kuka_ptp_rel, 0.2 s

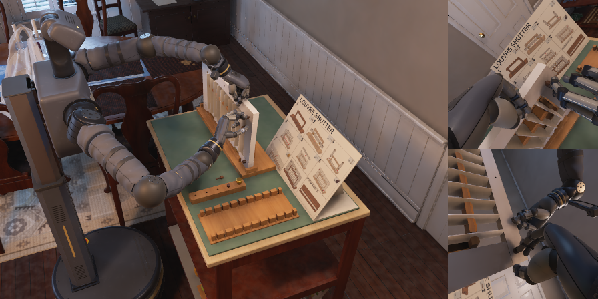R joints 64 70 -89 110 -86 -45 108, 613 -261 271, 100 -1 -5, 4 70 71, 23, tips 15 28 125, 23 65 125, 6 66 126, -10 40 66, -21 39 59. L joints 102 -11 -87 50 75 -69 41, 633 -174 301, 0 0 -100, -91 41 0, 0, tips 8 -47 120, 19 -43 123, 6 -44 68, -10 -41 60, -21 -40 55. Torso joints 732. Base. Camera 47 -1435 1191, 30 72 -63, 92 -39 -1

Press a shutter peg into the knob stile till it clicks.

R: PTP_REL {A1 0.19, A2 -0.90, A3 0.23, A4 -1.50, A5 -0.40, A6 0.43, A7 0.82}
R: GRIP(24.4)
L: PTP_REL {A1 -0.03, A2 -0.06, A3 0.01, A4 -0.16, A5 0.02, A6 0.02, A7 -0.10}
L: SET_thumb({thumb_x -0.9, thumb_y 3.4, thumb_z 2.4})
L: SET_index({index_x 0.4, index_y -3.4, index_z 2.6})
L: SET_middle({middle_x 0.0, middle_y 0.0, middle_z -1.6})
L: SET_ring({ring_x 0.0, ring_y -0.4, ring_z -1.3})
L: SET_little({little_x -0.2, little_y -0.4, little_z -1.0})
